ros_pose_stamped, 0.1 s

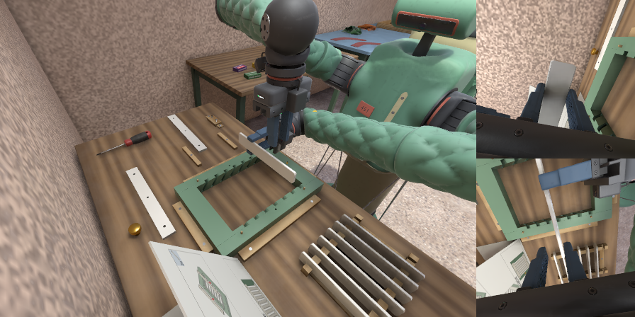R 705 51 257, -1 9 -100, -100 -9 0, 25. L 704 -39 175, 100 9 0, 0 0 -100, 33. Camera 990 320 532, -42 -62 -67, -84 54 3
right_pose: {position: {x: 0.7055, y: 0.0513, z: 0.2568}, orientation: {x: -0.739, y: 0.672, z: 0.037, w: 0.031}}
right_gripper: {position: 0.0253}
left_pose: {position: {x: 0.7036, y: -0.0393, z: 0.1752}, orientation: {x: -0.522, y: 0.476, z: -0.476, w: 0.524}}
left_gripper: {position: 0.0329}

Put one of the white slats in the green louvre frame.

right_pose: {position: {x: 0.7046, y: 0.0252, z: 0.2315}, orientation: {x: -0.742, y: 0.670, z: 0.013, w: 0.011}}
right_gripper: {position: 0.0223}
left_pose: {position: {x: 0.7037, y: -0.0390, z: 0.1752}, orientation: {x: -0.522, y: 0.476, z: -0.476, w: 0.524}}
left_gripper: {position: 0.0004}
